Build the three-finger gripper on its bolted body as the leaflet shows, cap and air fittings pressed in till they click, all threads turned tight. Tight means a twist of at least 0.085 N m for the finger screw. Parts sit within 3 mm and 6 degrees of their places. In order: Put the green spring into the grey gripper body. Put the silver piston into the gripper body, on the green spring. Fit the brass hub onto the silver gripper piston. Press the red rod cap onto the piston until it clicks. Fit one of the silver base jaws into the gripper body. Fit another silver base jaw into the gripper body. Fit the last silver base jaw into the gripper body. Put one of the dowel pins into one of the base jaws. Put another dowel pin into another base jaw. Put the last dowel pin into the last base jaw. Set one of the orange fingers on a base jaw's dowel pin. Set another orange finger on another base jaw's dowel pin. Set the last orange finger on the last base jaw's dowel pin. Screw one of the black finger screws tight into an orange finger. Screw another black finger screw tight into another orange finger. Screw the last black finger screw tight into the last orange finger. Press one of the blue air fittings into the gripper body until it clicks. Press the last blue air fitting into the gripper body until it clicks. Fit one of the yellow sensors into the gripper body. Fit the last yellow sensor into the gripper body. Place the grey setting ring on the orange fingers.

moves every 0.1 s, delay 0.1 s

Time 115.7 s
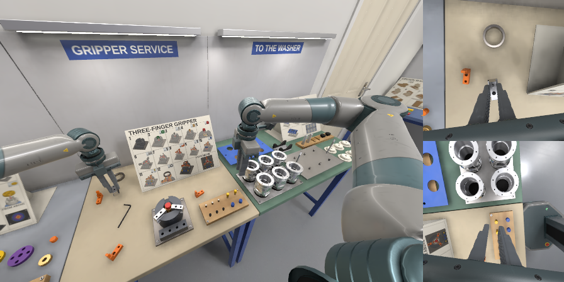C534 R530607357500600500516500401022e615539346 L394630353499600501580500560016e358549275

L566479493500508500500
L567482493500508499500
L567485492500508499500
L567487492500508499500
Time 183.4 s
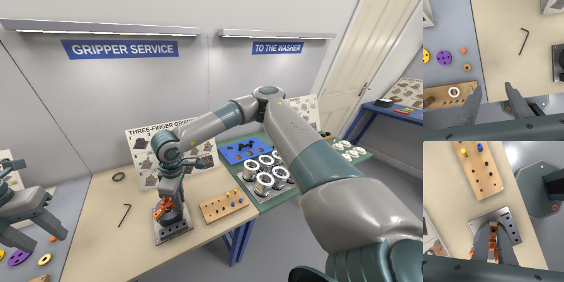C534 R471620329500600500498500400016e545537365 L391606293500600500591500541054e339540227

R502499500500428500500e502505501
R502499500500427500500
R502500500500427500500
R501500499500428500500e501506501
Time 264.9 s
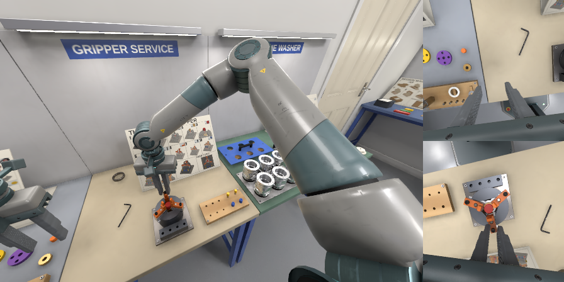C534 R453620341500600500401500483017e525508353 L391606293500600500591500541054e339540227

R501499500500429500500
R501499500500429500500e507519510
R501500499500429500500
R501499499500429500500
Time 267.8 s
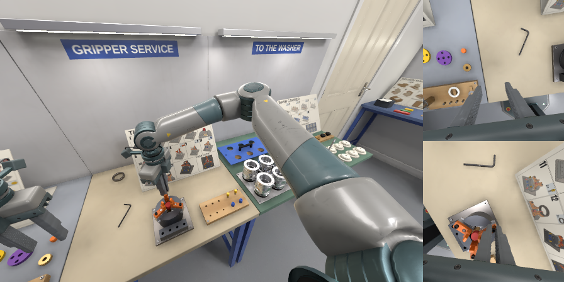C534 R453620341500600500524500597009e533534363 L391606293500600500591500541054e339540227

R501499499500571501500e499491498
R502499499500571501500
R502499499500571500500
R501499499500571500500e497490497
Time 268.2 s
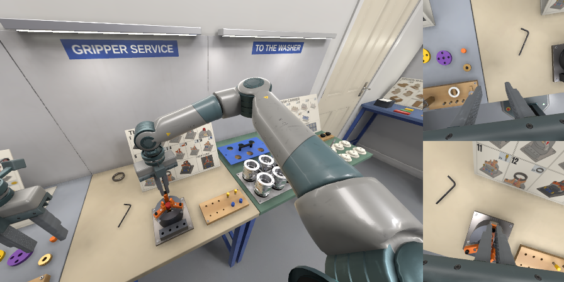C534 R453620341500600500588500548009e533530362 L391606293500600500591500541054e339540227

R501499500500571500500
R501499500500571501500
R501499500500571501500e497489496
R501499499500571501500
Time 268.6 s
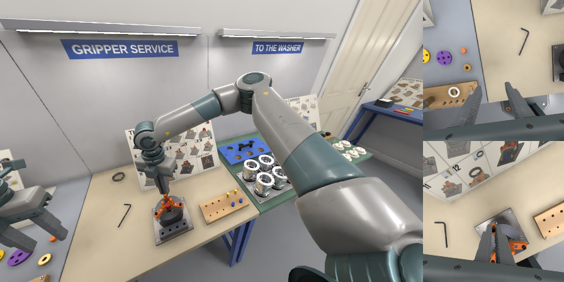C534 R453620341500600500595500468009e532527361 L391606293500600500591500541054e339540227

R501499499500571500500
R501499499500571500500e494487495
R501499499500571500500
R501499499500571500500
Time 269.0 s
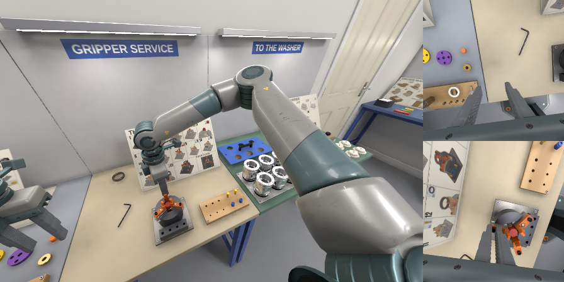C534 R453620341500600500540500408009e531522360 L391606293500600500591500541054e339540227

R501499499500571500500e494485493
R501499500500571500500
R501499500501571500500
R501499500501571500500
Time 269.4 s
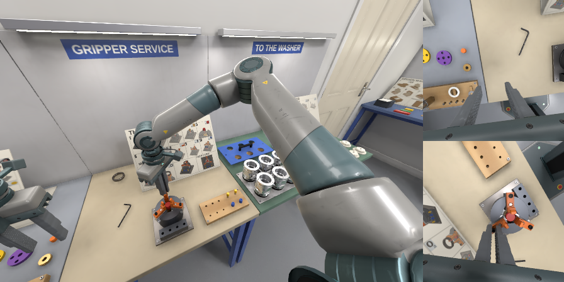C534 R453620341500600500459500409009e529517357 L391606293500600500591500541054e339540227

R501499500501571500500
R502499499500571501500e491481489
R502499499500571500500
R502499499500571500500
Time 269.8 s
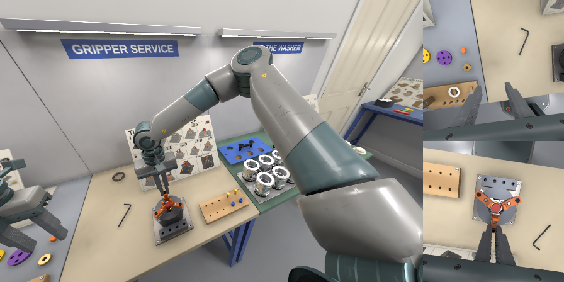C534 R453620341500600500405500469009e527511354 L391606293500600500591500541054e339540227

R501499499500571500500
R501499500501571500500
R501499500500571500500
R501499500500568500500
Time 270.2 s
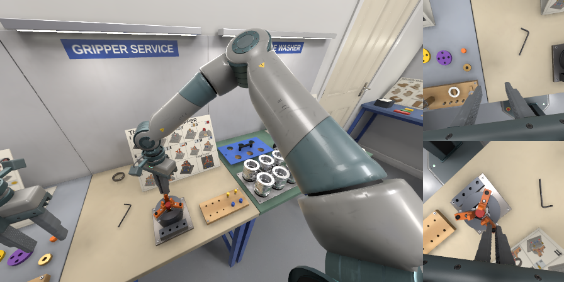C534 R453620341500600500413500549009e523503349 L391606293500600500591500541054e339540227

R501499500500548500500
R501499500501526500500
hold
hold
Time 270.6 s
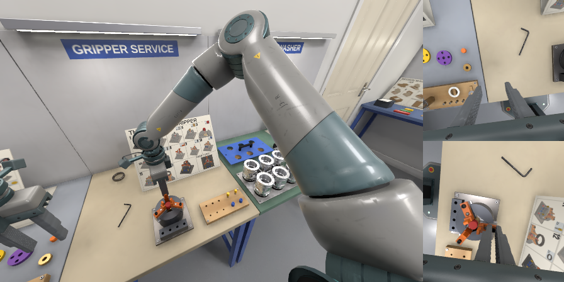C534 R453620341500600500458500591009e519498345 L391606293500600500591500541054e339540227

hold
hold
R502499499500477500510
R502499499500453500507
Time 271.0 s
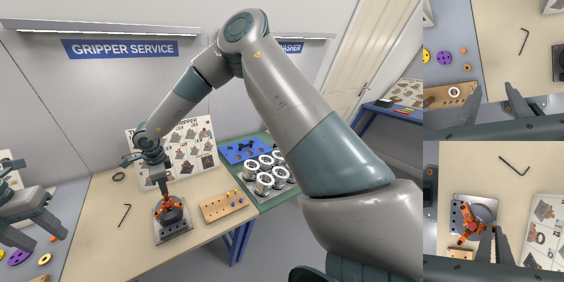C534 R453620341500600500459500591012e519497344 L391606293500600500591500541054e339540227

R502500499500435500500
R501499500500430500500
R501499500500429500500e511524517
R501499499500428500500
